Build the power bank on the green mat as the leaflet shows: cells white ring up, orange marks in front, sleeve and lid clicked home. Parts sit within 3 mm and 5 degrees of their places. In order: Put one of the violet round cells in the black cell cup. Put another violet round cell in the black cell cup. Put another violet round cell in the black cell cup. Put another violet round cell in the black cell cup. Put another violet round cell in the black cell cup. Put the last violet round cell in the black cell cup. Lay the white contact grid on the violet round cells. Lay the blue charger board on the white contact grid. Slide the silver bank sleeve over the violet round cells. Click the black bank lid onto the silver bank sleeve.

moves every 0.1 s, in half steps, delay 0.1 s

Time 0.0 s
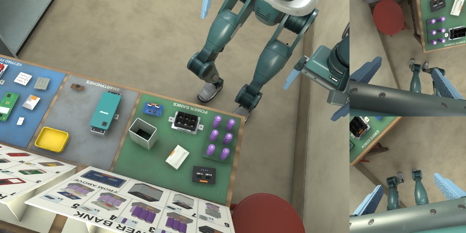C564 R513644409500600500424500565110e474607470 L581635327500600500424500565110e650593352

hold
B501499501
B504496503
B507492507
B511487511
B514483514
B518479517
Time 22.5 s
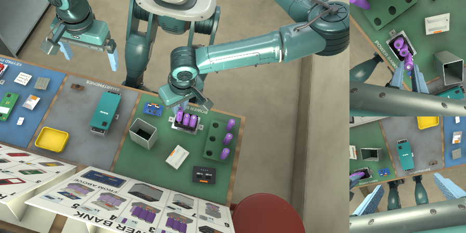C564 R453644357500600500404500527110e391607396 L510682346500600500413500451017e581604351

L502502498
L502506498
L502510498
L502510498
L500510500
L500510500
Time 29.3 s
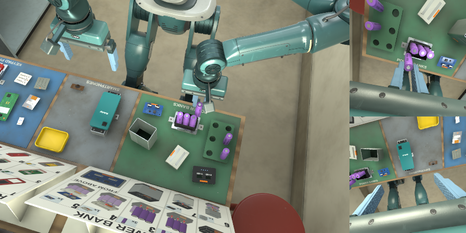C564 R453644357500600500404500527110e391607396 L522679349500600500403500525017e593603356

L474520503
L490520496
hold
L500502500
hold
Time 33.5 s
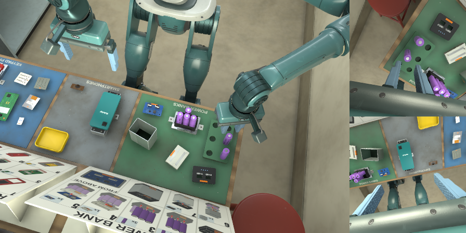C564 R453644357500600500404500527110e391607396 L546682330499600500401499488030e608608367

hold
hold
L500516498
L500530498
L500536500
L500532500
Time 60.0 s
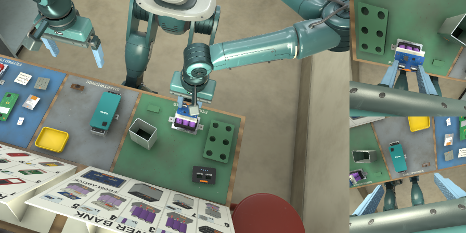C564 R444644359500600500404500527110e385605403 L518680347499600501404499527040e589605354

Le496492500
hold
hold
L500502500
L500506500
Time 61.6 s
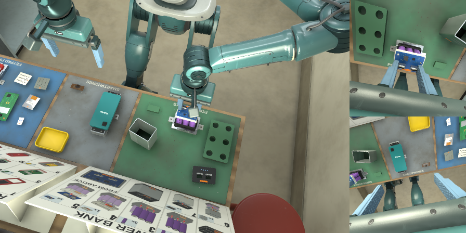C564 R444644360500600500404500527110e385605403 L518684347499600500404500527040e588605353

L500500500
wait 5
L500500500500500500510
L500500500500500500506
hold
hold
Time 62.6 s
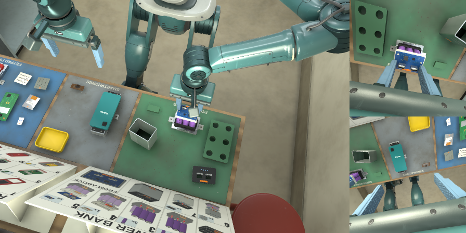C564 R444644360500600500404500527110e385605403 L518684347499600500404500527046e588605353

hold
L500490498
L498476498
L488476495
L471488489500502500509
L451498480502508500500
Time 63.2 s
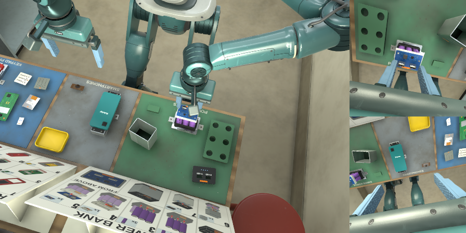C564 R444644360500600500404500527110e385605403 L517680346499600499404500527046e588604353

L433500471502516500521
L416500466500524500500
L410502462500528500519
L412502464500526500500
L418504466500522502500
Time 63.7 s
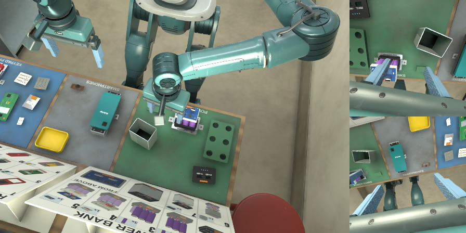C564 R444644360500600500404500527110e385605403 L498680338500600500409500542079e570605347

L437502473500514502500
L457502482
L475500489498502500500
hold
hold
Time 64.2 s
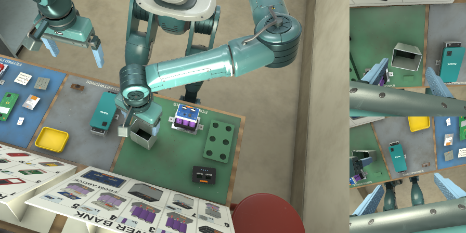C564 R444644360500600500404500527110e385605403 L483681332500600500415500552082e554608345

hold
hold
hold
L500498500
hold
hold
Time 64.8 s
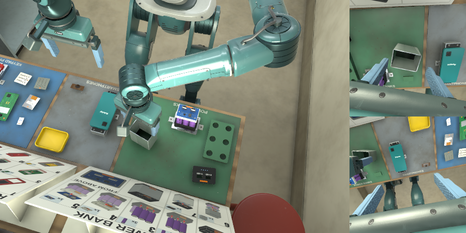C564 R444644360500600500404500527110e385605403 L483680332500600500415500552082e554608345

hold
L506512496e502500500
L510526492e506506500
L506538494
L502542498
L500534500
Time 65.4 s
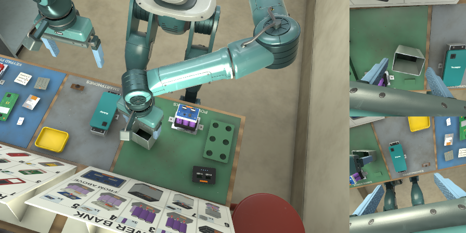C564 R444644360500600500404500527110e385605403 L485685331500600500415500552082e555610345

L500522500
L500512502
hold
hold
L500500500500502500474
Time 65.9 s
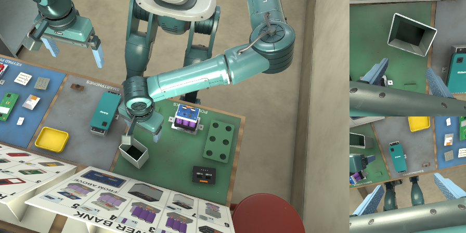C564 R444644359500600500404500527110e385605403 L485690331500600500415500552082e554612345

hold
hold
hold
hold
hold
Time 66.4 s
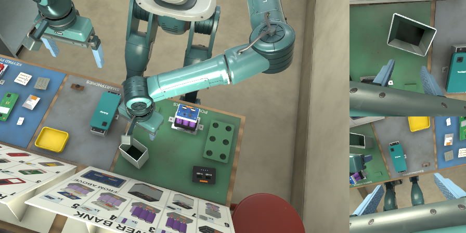C564 R444644360500600500404500527110e385605403 L485690331500600500415500553056e554613345

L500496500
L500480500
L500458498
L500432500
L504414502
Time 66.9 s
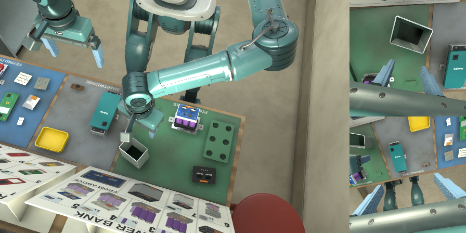C564 R444644359500600500404500527110e385605403 L485682331500600500415500553056e555608345

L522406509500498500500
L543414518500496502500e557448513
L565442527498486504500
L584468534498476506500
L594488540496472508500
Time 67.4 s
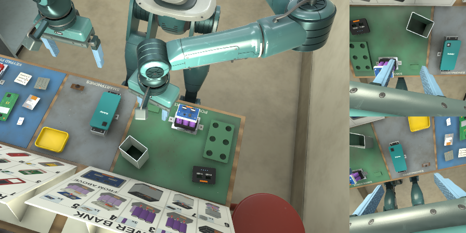C564 R444644360500600500404500527110e385605403 L498664337497600498410498544056e572598349

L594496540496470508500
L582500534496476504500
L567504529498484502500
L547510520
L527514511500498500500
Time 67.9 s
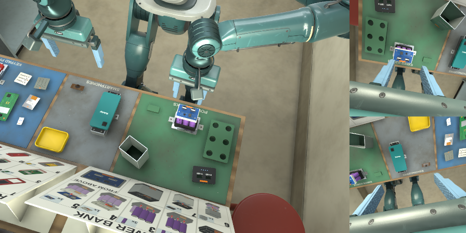C564 R444644360500600500404500527110e385605403 L516664345492600495404494528056e592599357

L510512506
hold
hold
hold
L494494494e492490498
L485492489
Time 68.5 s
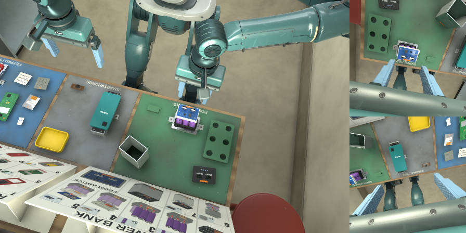C564 R444644360500600500404500527110e385605403 L519665346493600494404494528056e596600359

L471502479500504500500
L455516470502508498506
L438526459502514498500
L428532453504520496512
L424534449504526496500
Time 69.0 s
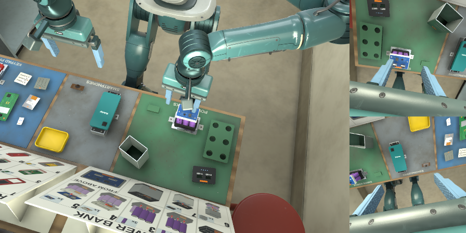C564 R444644360500600500404500527110e385605403 L509668339493600496406495533062e585600353

L424534449502528496507
L424534449502528496500
L424534449502526494505
L428532451502522496500
L436528457500516498500
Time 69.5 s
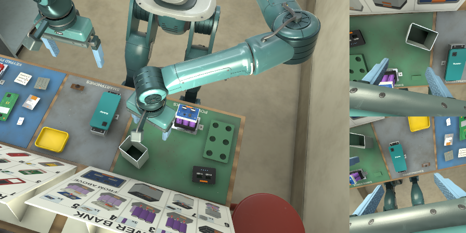C564 R444644360500600500404500527110e385605403 L489677325498600500416498555082e560607346

L452520466
L469512477498504500500
L485506489
hold
hold
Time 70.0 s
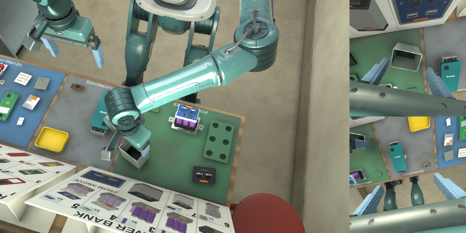C564 R444644359500600500404500527110e385605403 L478681317500600501421500561082e545612346

hold
L502512494
L506524490
L504534492e494510500
L502536498
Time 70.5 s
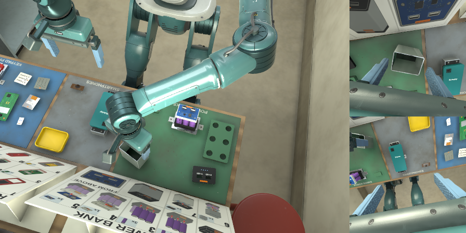C564 R444644359500600500404500527110e385605403 L478685316500600500421499561082e545613345

L500530500
L500520500
L500510500
hold
hold
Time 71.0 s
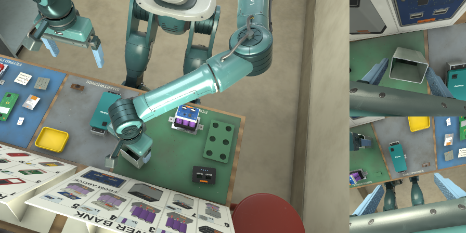C564 R444644360500600500404500527110e385605403 L478690316500600500421500561082e544616345

L500500500500500500474
hold
hold
hold
hold
hold
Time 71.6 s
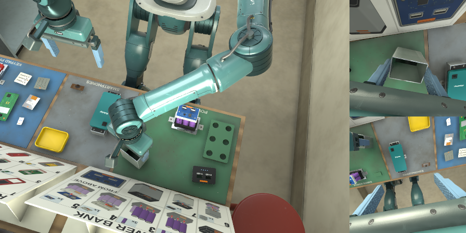C564 R444644360500600500404500527110e385605403 L478690316500600500421500561068e544616345

L500496500
L500480500
L500456500
L502430500
L506410502
L521406515500498500500
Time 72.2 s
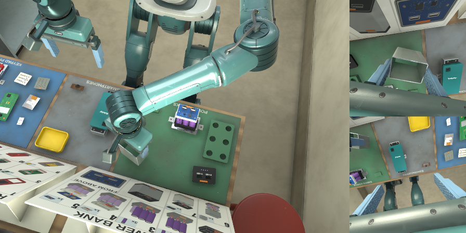C564 R444644359500600500404500527110e385605403 L479677316499600500421500561068e547609346

L539416528500496500500
L560442543500488502500
L577470555500478504500
L583488560498470506500e605478517
L585496560498468506500e605482525
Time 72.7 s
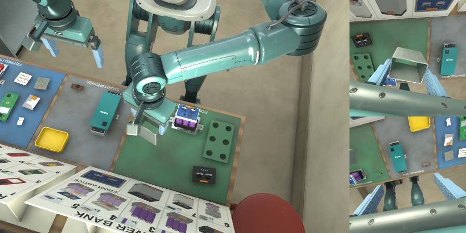C564 R444644359500600500404500527110e385605403 L495663328496600498413498549068e569599348

L585500562498468506500e602490531
L585502560498470506500e596498536
L577502553498478504500e582500536
L562502543498486502500
L541508530
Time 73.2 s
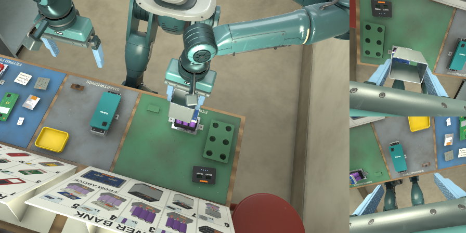C564 R444644360500600500404500527110e385605403 L514663342492600495405494529068e589598356

L525514519
L510512510
hold
hold
hold
L500504498
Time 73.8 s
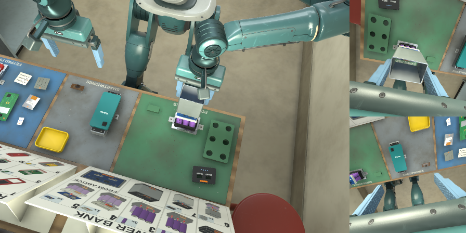C564 R444644360500600500404500527110e385605403 L518665346492600495404494528068e596599359

L500508498
L500510500
L500508500
L500508500
L500508500
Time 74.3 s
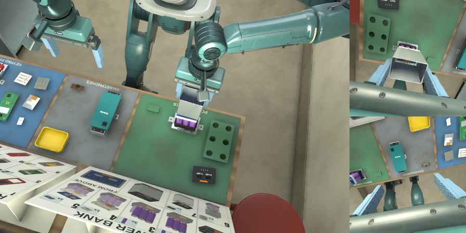C564 R444644360500600500404500527110e385605403 L518667346492600495404494528068e595600359

L500510500
L500508500
L500508500
L498508500
L498508500
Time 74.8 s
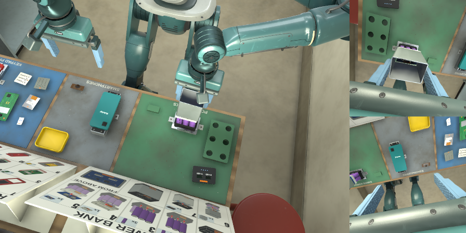C564 R444644360500600500404500527110e385605403 L518670346492600495404494528068e595601358

L498506498
L498506498
L498508500
L498508500502500496500
L496508498506500492500
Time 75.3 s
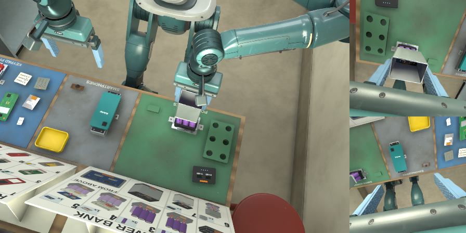C564 R444644360500600500404500527110e385605403 L518672346493600495404495528068e594602357

L496508496508500492500
L496510498508500494500
L498506498504500494500
hold
hold
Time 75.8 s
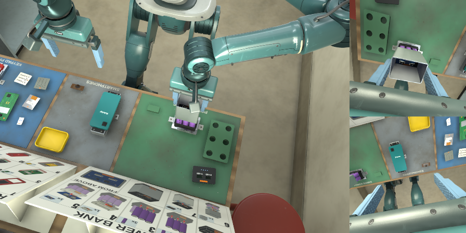C564 R444644359500600500404500527110e385605403 L517674345500600500404500528068e590602355

L500500500
hold
L500512500
L500528500
L500538500502498502500
L500540498
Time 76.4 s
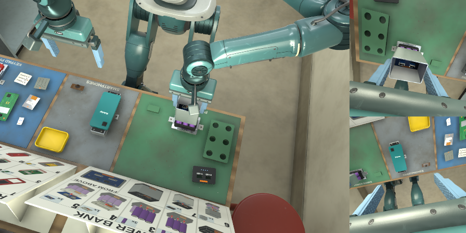C564 R444644360500600500404500527110e385605403 L517678345499600500404499527068e589604354

L502536500e494508496
L502528500e494508496
L500520500e500508498
L500518500
L500516500
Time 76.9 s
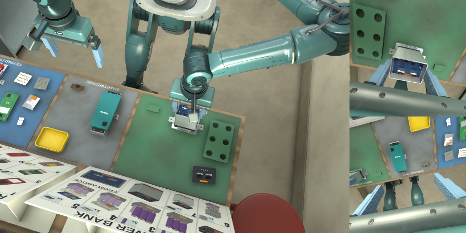C564 R444644360500600500404500527110e385605403 L517686345498600501404498527068e588607353

L500518500
L500524500
L500528500
L502530500
hold
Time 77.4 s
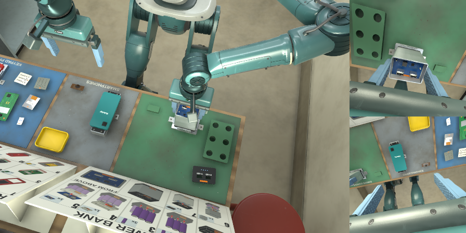C564 R444644360500600500404500527110e385605403 L517686345499600500404499527068e588608353

L502522500
L502512500
L502506500
L502498500
L502496500
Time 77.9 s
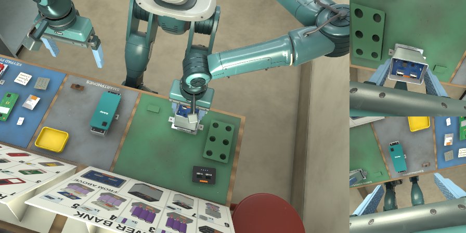C564 R444645360500600500404500527110e385605403 L517687345499600500404499527068e588608353

L500496500500500500500
hold
hold
L500498500500500500510
L500498500500500500506
hold
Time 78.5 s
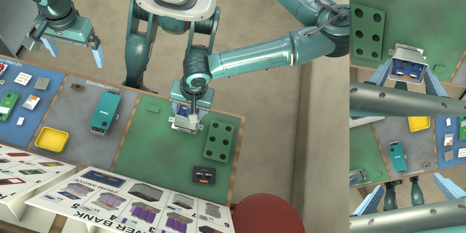C564 R444644359500600500404500527110e385605403 L517686345498600500404498527075e588608353

hold
L500496500
L500480502
L502464500
L504462490500498500500
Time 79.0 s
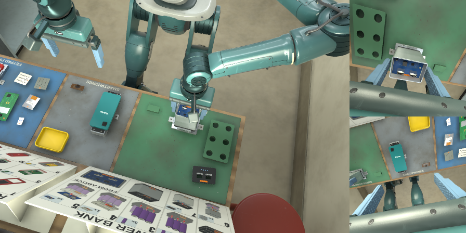C564 R444644359500600500404500527110e385605403 L517684345498600500404498527074e588607353

L505472478500488500500
L510486463500462500500
L514496455500436500500e500494502
L512500457500422500500e496492500
L508500464500418500503
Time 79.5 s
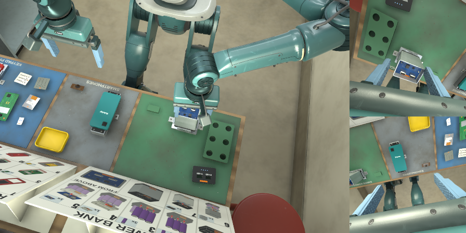C564 R444644360500600500404500527110e385605403 L519678338498600500400498501074e590604354

L509500468500418500500
L509502472500418500500
L509502474502416500500
L509500474502416500500e494494498
L507500474500416500500
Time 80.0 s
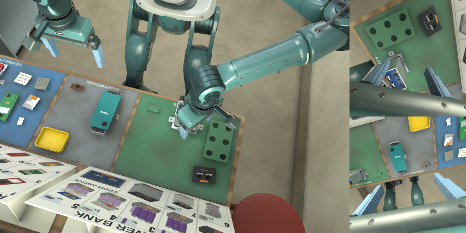C564 R444644360500600500404500527110e385605403 L521678329499600500428499431077e589604354

L507500476500416500500
L507500476500416500500
L507500476500416500503
L507500476500416500500e490492496
L507500474500416500500
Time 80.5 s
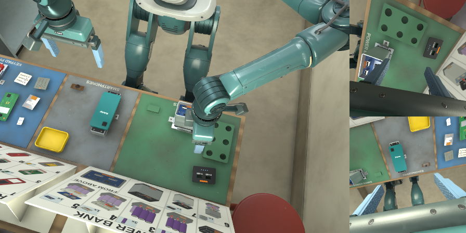C564 R444644360500600500404500527110e385605403 L524678322500600500505500400080e588603353

L507500474500416500500
L507500474502416500500
L509500472500416500500
L509500470500416500503
L509502468500416500500e486496495
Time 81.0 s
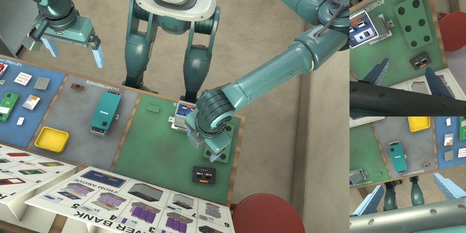C564 R444644359500600500404500527110e385605403 L525678315500600500568500427080e586603353

L508506464500420500500e484494495
L510516459500432500500
L512530459500450500500
L509548470500472500500
L505558484
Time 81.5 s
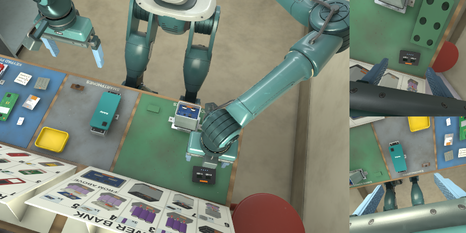C564 R444644360500600500404500527110e385605403 L528683304500600501599500487083e581606350

L502554494
L500540498
L500520500
L500506500
hold
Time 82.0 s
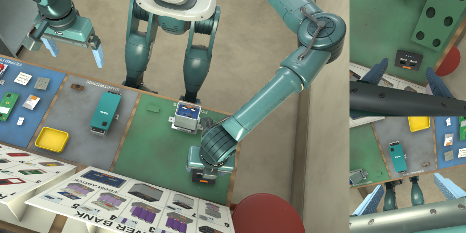C564 R444644360500600500404500527110e385605403 L529693303500600501599500488083e579610349

hold
L502518498
L504536496
L504540496
L500532498
L500522500
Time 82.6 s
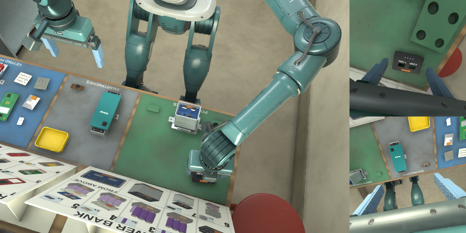C564 R444644359500600500404500527110e385605403 L529700302500600501599500488083e578614348

L500514500498500500473
hold
hold
hold
L500500500
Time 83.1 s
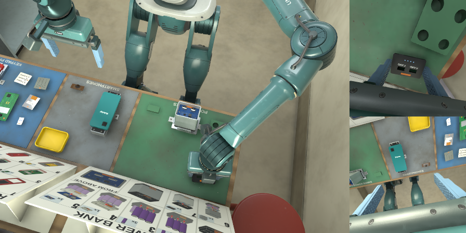C564 R444644360500600500404500527110e385605403 L529702302500600500599500488068e578615348

hold
L500496500
L500478500
L500456500
L500426500
L498408506502502500500
